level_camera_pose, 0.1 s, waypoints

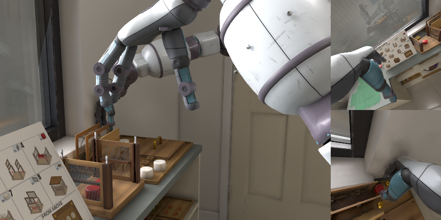R -233 430 1571, -1 100 -9, -54 7 84, 47, tips 21 25 153, 33 92 154, 9 92 154. L -26 133 665, 0 100 -1, 94 0 -33, 119, tips 21 14 152, 30 -130 154, 6 -130 154. Base. Camera 543, 0 23 97, 100 0 0
R442608643499600491446507584047t500500500i500500500m500500500 L494533416500600499594500467119t500500500i500500500m500500500 B500500500

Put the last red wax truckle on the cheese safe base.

R442614643498600491448507585048t500499500
